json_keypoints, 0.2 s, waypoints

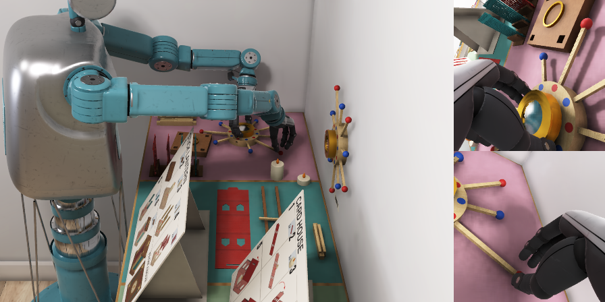R 646 -31 36, -1 0 -100, 87 48 0, 19, tips 15 30 124, 21 64 125, 4 64 125. L 568 102 38, 17 -20 -96, 72 69 -1, 62, tips 14 -7 124, 20 -85 125, 4 -84 125. Base. Camera -51 -1600 1067, 27 81 -52, 95 -31 1
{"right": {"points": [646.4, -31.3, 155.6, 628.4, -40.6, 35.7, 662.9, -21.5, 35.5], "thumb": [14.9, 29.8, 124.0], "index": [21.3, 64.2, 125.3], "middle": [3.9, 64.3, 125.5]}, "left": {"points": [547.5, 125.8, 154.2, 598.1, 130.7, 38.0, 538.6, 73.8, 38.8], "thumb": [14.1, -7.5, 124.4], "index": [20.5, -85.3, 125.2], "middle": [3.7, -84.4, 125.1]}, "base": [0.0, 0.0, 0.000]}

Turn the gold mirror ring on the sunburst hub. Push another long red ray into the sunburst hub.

{"right": {"points": [672.8, -48.7, 140.5, 654.9, -58.1, 20.6, 689.3, -39.0, 20.4], "thumb": [14.5, 29.5, 124.1], "index": [21.3, 65.1, 125.5], "middle": [3.9, 64.7, 125.4]}, "left": {"points": [547.0, 124.4, 144.6, 592.9, 126.0, 28.6, 544.2, 78.7, 28.6], "thumb": [16.0, -30.5, 122.4], "index": [20.3, -70.8, 124.4], "middle": [4.3, -76.0, 124.1]}, "base": [0.0, 0.1, 0.000]}
